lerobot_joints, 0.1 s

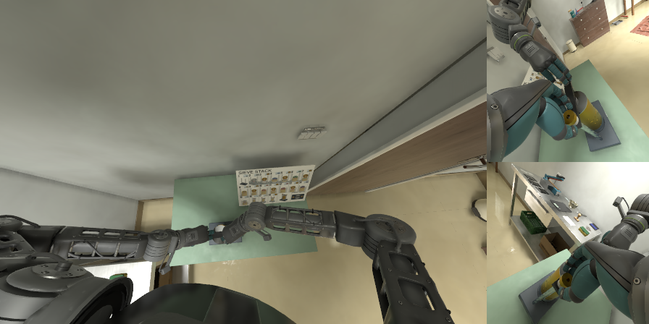R joints 51 24 -108 108 75 -46 -55, 168 43 1064, -1 1 -100, -70 71 2, 33, tips 15 23 124, 24 71 126, 6 71 125, -10 40 65. L joints -4 74 -77 133 -17 -27 41, 125 170 1064, 0 0 -100, -49 87 0, 34, tips 15 -22 124, 24 -72 126, 7 -72 125, -10 -40 66. Torso joints 708. Base. Head 14 69. Camera 214 14 1846, 35 9 -93, 25 -97 0
{"right_j1.pos": 50.6, "right_j2.pos": 24.2, "right_j3.pos": -107.8, "right_j4.pos": 107.7, "right_j5.pos": 74.7, "right_j6.pos": -46.3, "right_j7.pos": -54.6, "right_grip.pos": 35, "right_thumb_x.pos": 14.6, "right_thumb_y.pos": 23.0, "right_thumb_z.pos": 123.9, "right_index_x.pos": 24.1, "right_index_y.pos": 71.3, "right_index_z.pos": 125.5, "right_middle_x.pos": 6.4, "right_middle_y.pos": 71.2, "right_middle_z.pos": 125.0, "right_ring_x.pos": -9.9, "right_ring_y.pos": 40.4, "right_ring_z.pos": 64.8, "left_j1.pos": -4.2, "left_j2.pos": 74.0, "left_j3.pos": -76.8, "left_j4.pos": 133.1, "left_j5.pos": -17.4, "left_j6.pos": -27.1, "left_j7.pos": 41.1, "left_grip.pos": 36, "left_thumb_x.pos": 15.0, "left_thumb_y.pos": -22.4, "left_thumb_z.pos": 124.4, "left_index_x.pos": 23.7, "left_index_y.pos": -71.9, "left_index_z.pos": 125.8, "left_middle_x.pos": 6.6, "left_middle_y.pos": -71.5, "left_middle_z.pos": 125.4, "left_ring_x.pos": -9.9, "left_ring_y.pos": -40.0, "left_ring_z.pos": 65.6, "t1.pos": 708.3, "forward.pos": 0.0, "left.pos": 0.0, "turn_left.pos": 0.0, "pan.pos": 14.2, "tilt.pos": 68.8}

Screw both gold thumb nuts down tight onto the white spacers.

{"right_j1.pos": 53.7, "right_j2.pos": 17.1, "right_j3.pos": -109.0, "right_j4.pos": 100.9, "right_j5.pos": 87.5, "right_j6.pos": -56.5, "right_j7.pos": -77.3, "right_grip.pos": 35, "right_thumb_x.pos": 14.4, "right_thumb_y.pos": 23.5, "right_thumb_z.pos": 124.0, "right_index_x.pos": 24.0, "right_index_y.pos": 71.4, "right_index_z.pos": 125.5, "right_middle_x.pos": 6.7, "right_middle_y.pos": 71.5, "right_middle_z.pos": 125.0, "right_ring_x.pos": -9.9, "right_ring_y.pos": 40.5, "right_ring_z.pos": 65.1, "left_j1.pos": -16.2, "left_j2.pos": 69.8, "left_j3.pos": -70.4, "left_j4.pos": 133.7, "left_j5.pos": -35.9, "left_j6.pos": -41.0, "left_j7.pos": 67.3, "left_grip.pos": 36, "left_thumb_x.pos": 14.9, "left_thumb_y.pos": -22.5, "left_thumb_z.pos": 124.4, "left_index_x.pos": 23.6, "left_index_y.pos": -72.2, "left_index_z.pos": 125.8, "left_middle_x.pos": 6.6, "left_middle_y.pos": -71.5, "left_middle_z.pos": 125.3, "left_ring_x.pos": -9.9, "left_ring_y.pos": -40.0, "left_ring_z.pos": 66.3, "t1.pos": 708.9, "forward.pos": 0.0, "left.pos": 0.2, "turn_left.pos": 0.0, "pan.pos": 14.2, "tilt.pos": 68.8}
